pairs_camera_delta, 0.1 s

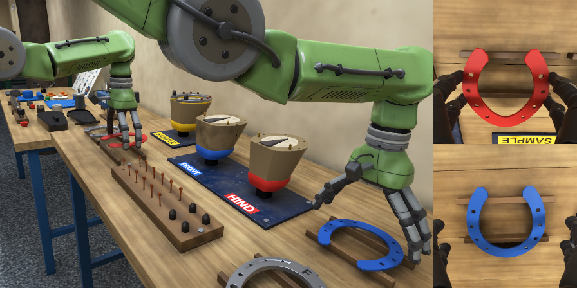R 257 143 524, -6 94 33, -59 -30 75, 126, tips 18 -86 139, 18 86 139, -18 86 139, -18 -86 139. L -272 -17 890, -6 94 33, -59 -30 75, 110, tips 19 64 147, 18 -62 147, -18 -61 147, -18 64 147. Base. Camera 346, 6 -94 -33

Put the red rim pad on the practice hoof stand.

R: position x=+0 y=+0 z=+0 thumb thumb_x=+0 thumb_y=+0 thumb_z=+0 index index_x=+0 index_y=+0 index_z=+0 middle middle_x=+0 middle_y=+0 middle_z=+0 ring ring_x=+0 ring_y=+0 ring_z=+0 | L: position x=+34 y=-30 z=-27 rotation rx=-0.1 ry=+0.0 rz=+0.0 grip=-15 thumb thumb_x=-1 thumb_y=-20 thumb_z=+2 index index_x=+0 index_y=+32 index_z=+1 middle middle_x=+0 middle_y=+31 middle_z=+1 ring ring_x=+0 ring_y=-32 ring_z=+2
